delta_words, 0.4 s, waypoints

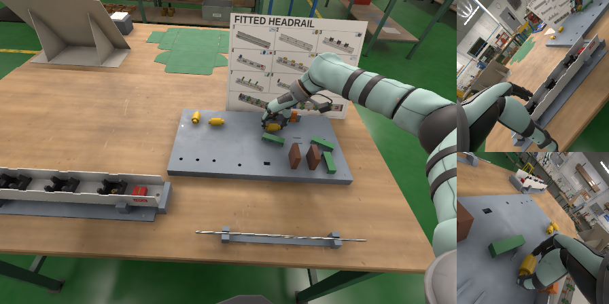R 157 450 494, 0 100 0, -100 0 0, 25, tips 13 13 104, 13 65 105, 5 37 58. L -430 334 154, 0 100 0, -13 0 -99, 81, tips 13 10 103, 18 -89 104, 3 -90 105. Base. Head -18 42. Camera 466, 3 76 65, 100 -4 0

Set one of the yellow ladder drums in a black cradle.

R up 6 cw 1 close 15t501511499i501489499m500500496 L right 0 tipaway 0 B500499500
